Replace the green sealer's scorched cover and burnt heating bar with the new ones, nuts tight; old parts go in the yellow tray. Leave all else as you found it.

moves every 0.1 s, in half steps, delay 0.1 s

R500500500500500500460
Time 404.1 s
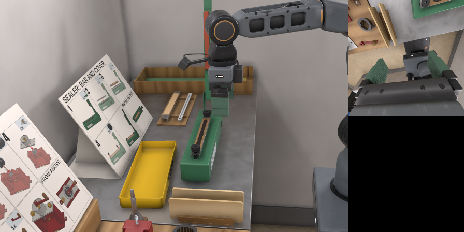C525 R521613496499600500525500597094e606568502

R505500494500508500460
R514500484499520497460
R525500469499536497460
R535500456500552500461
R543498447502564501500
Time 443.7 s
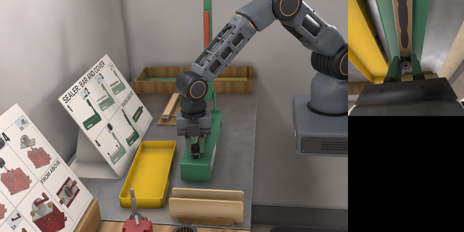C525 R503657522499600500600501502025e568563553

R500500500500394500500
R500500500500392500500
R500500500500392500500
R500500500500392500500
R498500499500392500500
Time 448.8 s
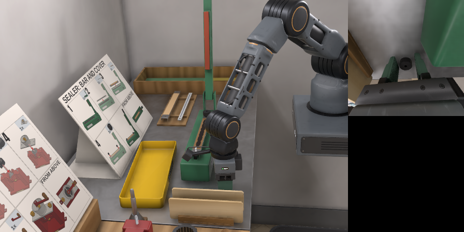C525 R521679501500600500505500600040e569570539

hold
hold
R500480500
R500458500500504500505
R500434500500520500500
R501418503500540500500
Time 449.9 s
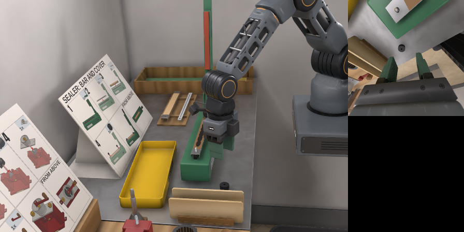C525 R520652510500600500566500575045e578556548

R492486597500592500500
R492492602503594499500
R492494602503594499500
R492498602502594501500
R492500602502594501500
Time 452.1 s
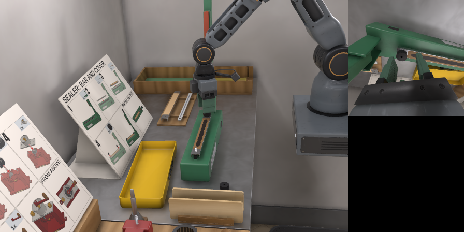C525 R516652579500600500520500402045e580548578

R502534514
R502532505
R500518500
R500506500
hold
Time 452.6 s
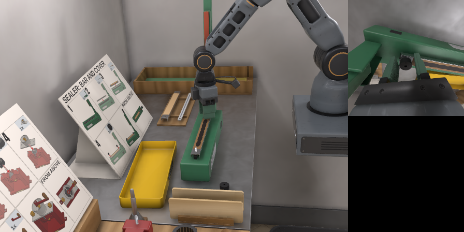C525 R516658581500600500520500402037e577550579

R500500500500500500462
hold
hold
hold
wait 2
R500500500500456500500
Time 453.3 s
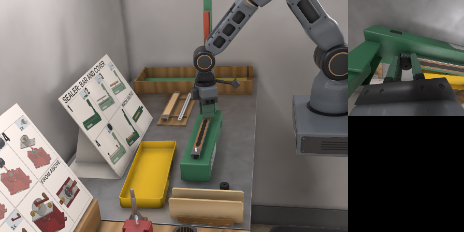C525 R516658581500600500520500402025e577550579

R500500500500410500500
R500500500500392500500
R500500500500392500500
R501500498500394500500
R501500498500392500500
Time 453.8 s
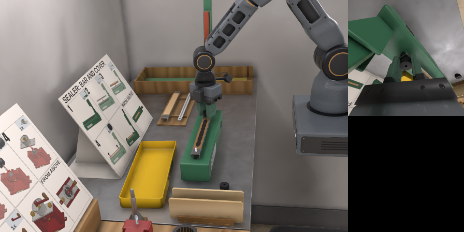C525 R516658581500600500580500439025e577550579

R501500498498392499500
R501500498498392499500
R501500498498394499500
R501500498498394499500
R501500498498392499500
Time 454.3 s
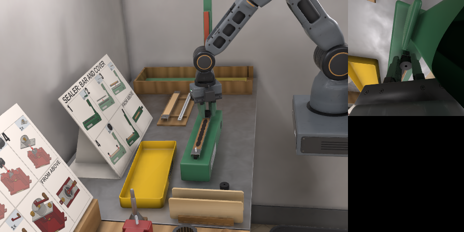C525 R516658581500600501594500534025e577550579

R501500498498392499500
R501500498498392499500
R501500498498394499500
R501500498498394499500
R503500499498400499500
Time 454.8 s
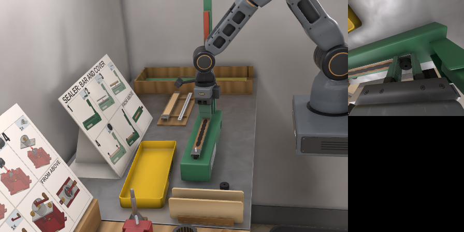C525 R516658581500600501523499597025e577550579

R503500499498436499500
R503500499498476499500
hold
hold
R501500498498500499510
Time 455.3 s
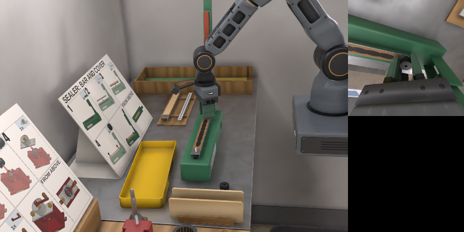C525 R516658581500600501475499597025e577550579

hold
hold
hold
hold
R501500503500502500500
R501500503500508500500
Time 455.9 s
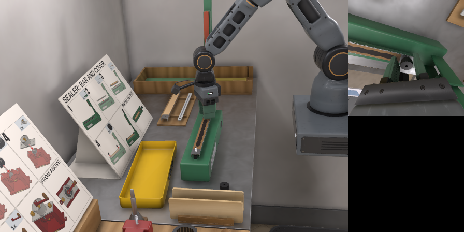C525 R516658581500600500475500597035e577550579

R500500500500544500500
R500500500500584500500
R500500500500604500500
R500500500500608500500
R500500500500608500500
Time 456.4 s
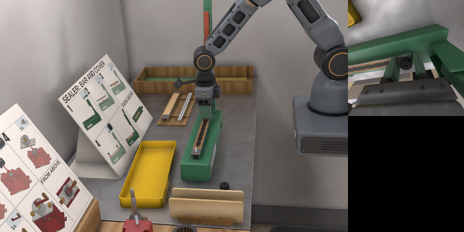C525 R516658581500600500545500590035e577550579

R500500500500608500500
R500500500503608499500
R500500500503606499500
R500500500500606500500
R500500500500608500500
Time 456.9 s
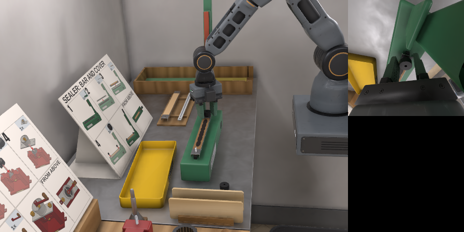C525 R516658581500600500599500511035e577550579

R500500500500608500500
R500500500500606500500
R500498500500608500500
R500500500502608501500
R500500500503606499500
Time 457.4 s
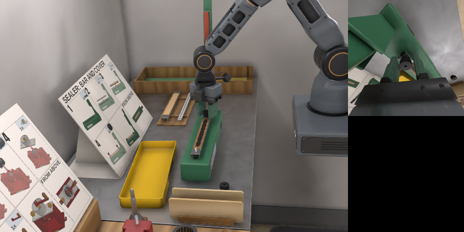C525 R516658581500600500571500429035e577550579

R500500500500600500500
R500500500500564500500
hold
hold
R500500500500500500465
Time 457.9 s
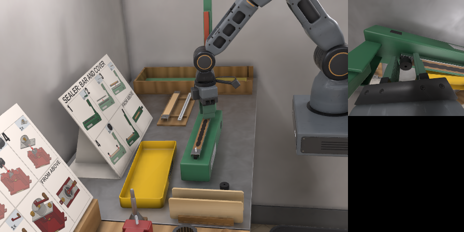C525 R516658581500600500521500402035e577550579

hold
hold
hold
hold
hold
R500500500500492500500
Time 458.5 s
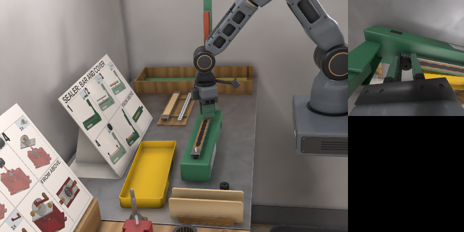C525 R516658581500600500520500402025e577550579

R500500500500456500500
R500500500500416500500
R500500500500396500500
R501500498498394499500
R501500498498394499500
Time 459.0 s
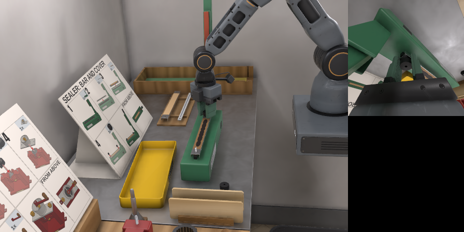C525 R516658581500600501573500432024e577550579

R501500498498394499500
R501500498498392499500
R501500498498392499500
R501500498498392499500
R501500498498394499500
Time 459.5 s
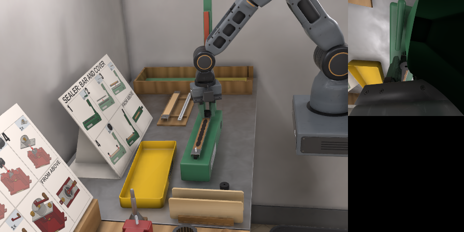C525 R516658581500600501594500534024e577550579

R501500498498392499500
R501500498498392499500
R503500499498392499500
R503500499498394499500
R503500499498394499500
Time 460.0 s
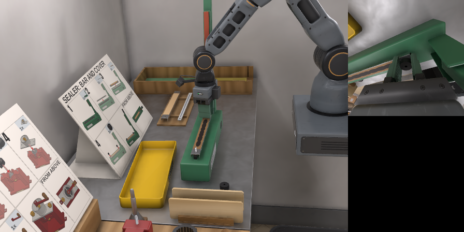C525 R516658581500600501532500595024e577550579

R503500499498400499500
R503500499498436499500
hold
hold
hold
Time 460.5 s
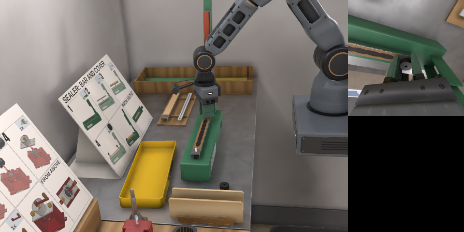C525 R516658581500600500475499597024e577550579

R503500499498500499510
hold
hold
hold
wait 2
R499500502500524500500
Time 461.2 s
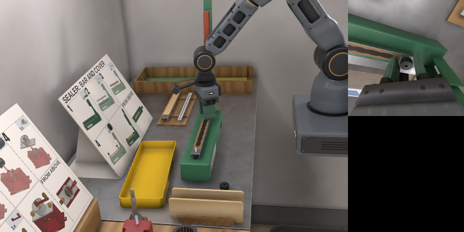C525 R516658581500600500475500597034e577550579

R500500500500566500500
R500500500500596500500
R500500500501606498500
R500500500501608498500
R500500500502608501500
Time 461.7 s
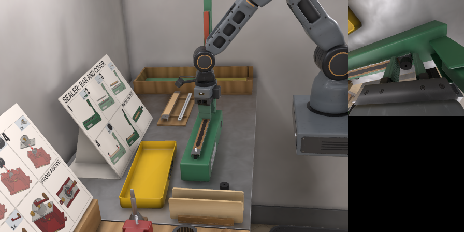C525 R516658581500600500553500585034e577550579

R500500500502608501500
R500500500500608500500
R498500499500606500500
R500500500500606500500
R500500500500608500500
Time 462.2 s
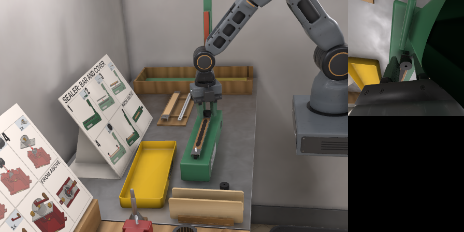C525 R516658581500600500599500511034e577550579

R499500502500608500500
R499500502500606500500
R500500500501606498500
R500498500501608498500
R500500500502608501500
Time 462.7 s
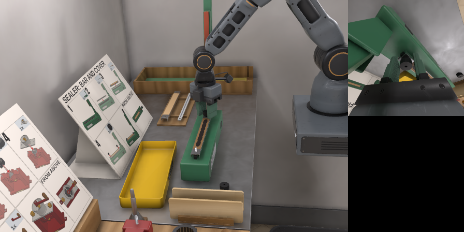C525 R516658581500600500564500423034e577550579

R500500500502584501466
R500500500500542500500
hold
hold
hold
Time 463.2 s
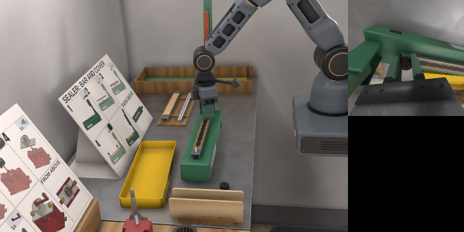C525 R516658581500600500520500402025e577550579

hold
R500500500500476500500
R500500500500434500500
R500500500500404500500
R500500500500392500500
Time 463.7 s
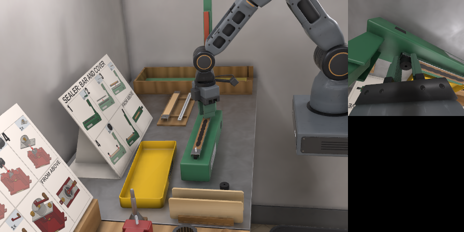C525 R516658581500600500550500413024e577550579

R500500500500392500500
R500500500498394499500
R500500500498394499500
R500500500497392501500
R500500500498392499500
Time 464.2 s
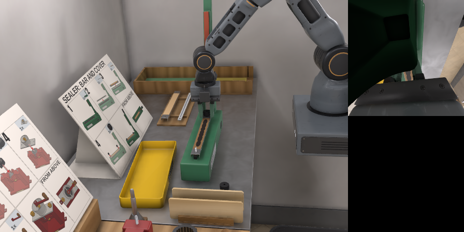C525 R516658581500600501600500495024e577550579

R500500500498394499500
R500500500500394500500
R500500500498392499500
R500500500498392499500
R500500500498392499500
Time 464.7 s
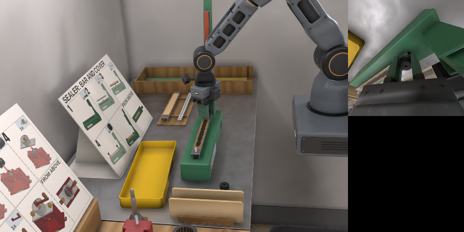C525 R516658581500600500559500581024e577550579

R498500499497392501500
R498500499497394501500
R498500499498416499500
R498500499500458500500
hold
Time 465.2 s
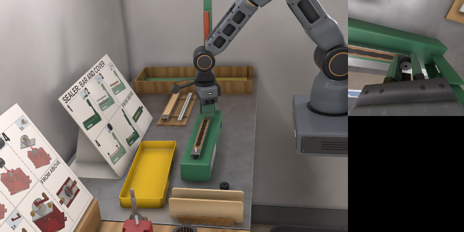C525 R516658581500600501477499597024e577550579

hold
R498500499500500500510
hold
hold
hold
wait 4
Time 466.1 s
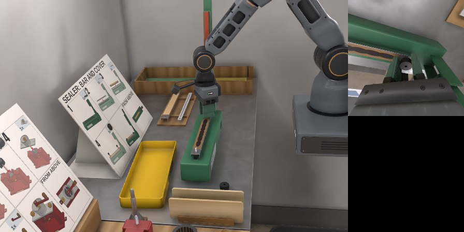C525 R516658581500600501475499597030e577550579

R502500501498508499500
R502500501500546500500
R500500500500586500500
R500500500500604500500
R500500500500606500500
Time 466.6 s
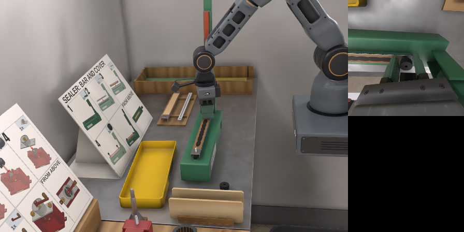C525 R516658581500600500507500600034e577550579

R500500500502608501500
R500498500502608501500
R500500500500606500500
R500500500500606500500
R500500500500608500500
